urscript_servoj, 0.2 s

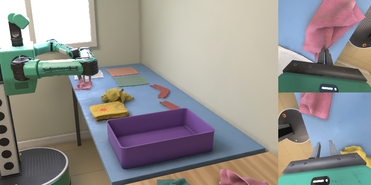R joints 92 22 -89 110 93 -91 -2, 484 -15 102, -1 0 -100, 100 0 -1, 29. L joints 85 60 -90 129 79 -86 -10, 467 250 47, 12 1 -99, -97 -19 -12, 4. Torso joints 528. Base. Camera 187 -2063 740, 30 89 -34, 94 -33 -2
servoj([1.6096, 0.3921, -1.5491, 1.9238, 1.6199, -1.5933, -0.0376]) # right
rq_move(188) # right
servoj([1.4825, 1.0443, -1.5699, 2.2458, 1.3736, -1.5040, -0.1709]) # left
rq_move(246) # left
set_torso([0.528])
set_base([0.000, 0.000, 0.0000])

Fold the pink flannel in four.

servoj([1.4669, 1.0919, -1.5841, 2.3069, 1.2716, -1.4658, -0.2440]) # left
rq_move(255) # left
set_base([0.000, 0.000, 0.0002])
